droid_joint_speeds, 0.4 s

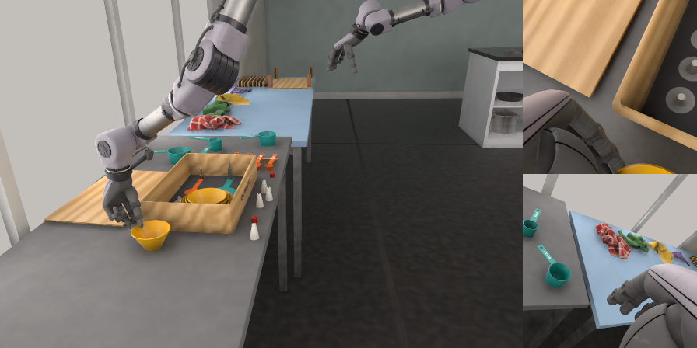R joints -48 60 136 5 -48 57, 311 -368 340, 0 0 -100, 100 0 0, 96, tips 15 -12 123, 26 105 124, 5 106 125, -16 106 122, -40 102 103. L joints -3 31 56 37 -54 -10, 255 540 53, -53 -9 -84, -83 -15 54, 0, tips 15 -38 124, 21 -52 125, 5 -51 125, -11 -40 66, -27 -38 59. Torso joints 789. Base. Camera -679 898 573, 70 -60 -38, -66 -75 -4

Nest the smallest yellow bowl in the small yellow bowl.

[0.00, -0.01, 0.00, 0.00, 0.00, -0.01, 0.00, 0.000, 0.000, 0.000, 0.000, 0.000, 0.000, 0.000, 0.000, 0.000, 0.000, 0.000, 0.000, 0.000, 0.000, 0.000, -0.07, 0.04, 0.13, 0.01, -0.05, 0.07, 1.00, 0.005, -0.034, -0.019, -0.001, 0.018, -0.010, 0.000, 0.014, -0.009, 0.000, 0.000, -0.009, 0.000, 0.000, -0.006, 0.000, 0.000, 0.000, 0.000]
